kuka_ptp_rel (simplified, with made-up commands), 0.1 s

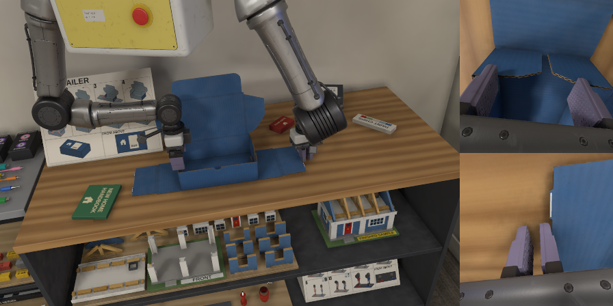R joints -10 29 -19 87 25 -67 -14, 301 -340 15, 2 0 -100, -50 87 -1, 13. L joints -7 20 -67 108 1 -87 -1, 126 37 85, -1 0 -100, 94 35 -1, 88. Torso joints 709. Base. Camera -807 -489 824, 77 29 -58, 29 -95 -9

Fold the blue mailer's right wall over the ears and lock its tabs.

R: PTP_REL {A1 -1.79, A2 0.65, A3 0.97, A4 1.01, A5 1.81, A6 4.57, A7 -1.52}
R: GRIP(13.6)
L: GRIP(88.0)
